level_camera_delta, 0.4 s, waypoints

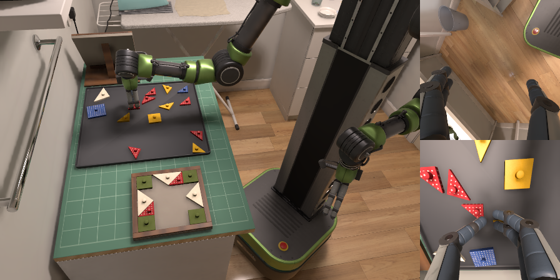R -264 816 954, 0 100 0, 26 0 -96, 10, tips 0 -14 145, 12 13 146, -12 12 147. L 438 849 539, -12 90 -42, 55 41 73, 126, tips 0 75 145, 12 -74 147, -12 -74 147. Base. Camera 870, 3 73 68, 100 -5 0

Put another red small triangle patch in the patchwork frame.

R493508528500508500501t500500500i500500500m500500500 L500500500500500500500 B500500500
